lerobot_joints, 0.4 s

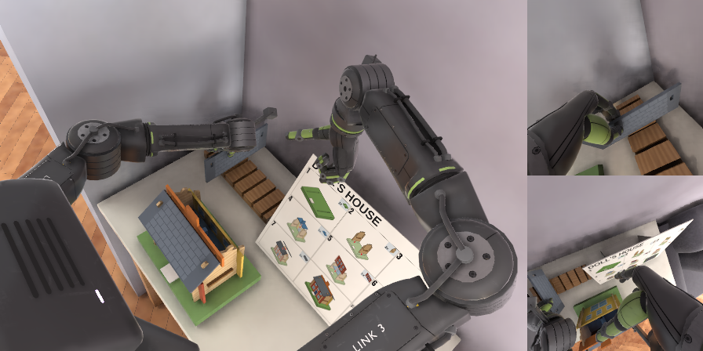R joints 128 34 -121 82 126 -84 128, 520 -159 1120, -1 68 -73, 0 -73 -68, 96, tips 15 -12 123, 24 106 124, 7 107 126, -10 40 66, -21 39 60. L joints 82 2 -98 52 52 -87 120, 643 70 880, 14 -8 -99, -48 -88 0, 1, tips 15 -38 124, 23 -55 125, 6 -54 125, -10 -41 58, -21 -40 52. Torso joints 423. Base. Camera 7 -214 1744, 56 16 -81, 36 -93 7
{"right_j1.pos": 127.7, "right_j2.pos": 34.0, "right_j3.pos": -121.4, "right_j4.pos": 81.8, "right_j5.pos": 126.1, "right_j6.pos": -83.7, "right_j7.pos": 127.8, "right_grip.pos": 100, "right_thumb_x.pos": 14.8, "right_thumb_y.pos": -12.3, "right_thumb_z.pos": 123.0, "right_index_x.pos": 23.7, "right_index_y.pos": 106.1, "right_index_z.pos": 124.2, "right_middle_x.pos": 6.6, "right_middle_y.pos": 106.5, "right_middle_z.pos": 125.6, "right_ring_x.pos": -9.6, "right_ring_y.pos": 40.1, "right_ring_z.pos": 65.7, "right_little_x.pos": -21.4, "right_little_y.pos": 38.9, "right_little_z.pos": 59.5, "left_j1.pos": 81.8, "left_j2.pos": 2.1, "left_j3.pos": -98.4, "left_j4.pos": 52.3, "left_j5.pos": 51.6, "left_j6.pos": -86.8, "left_j7.pos": 120.3, "left_grip.pos": 1, "left_thumb_x.pos": 15.1, "left_thumb_y.pos": -37.9, "left_thumb_z.pos": 124.3, "left_index_x.pos": 23.0, "left_index_y.pos": -54.7, "left_index_z.pos": 125.0, "left_middle_x.pos": 6.4, "left_middle_y.pos": -53.8, "left_middle_z.pos": 125.1, "left_ring_x.pos": -9.7, "left_ring_y.pos": -40.8, "left_ring_z.pos": 57.7, "left_little_x.pos": -21.2, "left_little_y.pos": -40.1, "left_little_z.pos": 52.4, "t1.pos": 423.4, "forward.pos": 0.0, "left.pos": 0.0, "turn_left.pos": 0.0}

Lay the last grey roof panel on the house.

{"right_j1.pos": 127.7, "right_j2.pos": 34.0, "right_j3.pos": -121.4, "right_j4.pos": 81.8, "right_j5.pos": 126.1, "right_j6.pos": -83.7, "right_j7.pos": 127.8, "right_grip.pos": 100, "right_thumb_x.pos": 14.9, "right_thumb_y.pos": -12.0, "right_thumb_z.pos": 123.1, "right_index_x.pos": 23.6, "right_index_y.pos": 106.3, "right_index_z.pos": 124.8, "right_middle_x.pos": 6.6, "right_middle_y.pos": 106.7, "right_middle_z.pos": 125.6, "right_ring_x.pos": -9.7, "right_ring_y.pos": 40.1, "right_ring_z.pos": 65.3, "right_little_x.pos": -21.0, "right_little_y.pos": 38.9, "right_little_z.pos": 59.1, "left_j1.pos": 82.7, "left_j2.pos": 2.8, "left_j3.pos": -97.5, "left_j4.pos": 53.9, "left_j5.pos": 52.1, "left_j6.pos": -88.3, "left_j7.pos": 120.7, "left_grip.pos": 0, "left_thumb_x.pos": 16.1, "left_thumb_y.pos": -51.6, "left_thumb_z.pos": 119.6, "left_index_x.pos": 22.6, "left_index_y.pos": -49.8, "left_index_z.pos": 123.5, "left_middle_x.pos": 5.5, "left_middle_y.pos": -47.4, "left_middle_z.pos": 122.1, "left_ring_x.pos": -10.1, "left_ring_y.pos": -42.6, "left_ring_z.pos": 55.7, "left_little_x.pos": -21.0, "left_little_y.pos": -40.6, "left_little_z.pos": 51.9, "t1.pos": 423.4, "forward.pos": 0.0, "left.pos": 0.0, "turn_left.pos": 0.0}
